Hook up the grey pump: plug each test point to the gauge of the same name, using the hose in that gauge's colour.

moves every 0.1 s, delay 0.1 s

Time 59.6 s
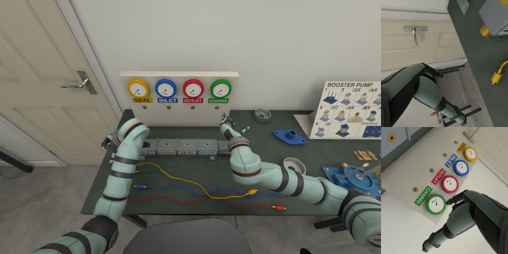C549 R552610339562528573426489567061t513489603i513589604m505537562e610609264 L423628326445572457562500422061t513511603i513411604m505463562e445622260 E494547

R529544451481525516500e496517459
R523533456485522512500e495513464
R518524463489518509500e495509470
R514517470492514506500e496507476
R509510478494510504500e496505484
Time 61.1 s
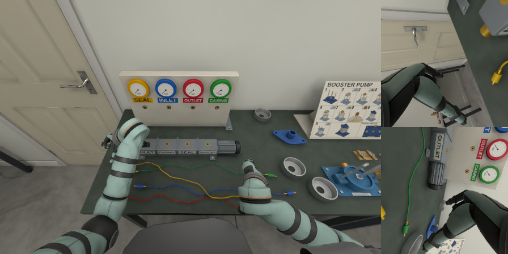C549 R568633310572564525467500595061t513489603i513589604m505537562e608616243 L423628326445572457562500421061t513511603i513411604m505463562e445622260 E494547

hold
R500498498t500502501i500498501 L500500499t500498501i500502501
R500498496t500507501i500493501 L500502499t500493501i500507501
R500499492t500511501i500489501 L499505499t500488501i500511501
R500501489499500500500t500512501i500488501 L499509498t500488501i500511501
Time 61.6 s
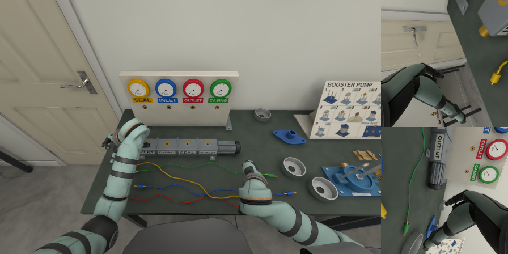C549 R568633309572564525467500595055t513493604i513584605m505537562e608616243 L424629326445572457562500421055t513508604i513416605m505463562e445622260 E494547

R500505486i500487500 L499514498i500513500
R499510484t500506499i500490500 L499519499t500494499i500511500
R500515485t500504498i500496500e505495492 L499521499t500497498i500504500
R500519488t500507499i500497500e505495495 L500522499t500493499i500503500
R500521492t500507500i500489499m500500499e503497497 L500522499t500493500i500511499m500500499
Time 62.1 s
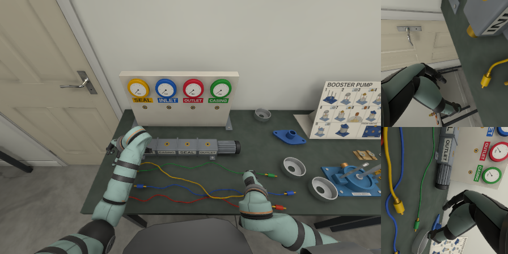C549 R568641302572564525467500595033t513507604i513569605m505537562e611614237 L423641326445571457562500422034t513493604i513431605m505463562e443624257 E494547

R499521495t499500500i500498500m499500500e501499498 L500522499t500499500i500502500m500501500
R500518496t500503500i500498500 L499520499t500498500i500502500
R500516497t500501500i500505500m500500501 L499516499i500495500m500500501
R499512498 L500512499
R499509499 L500509499
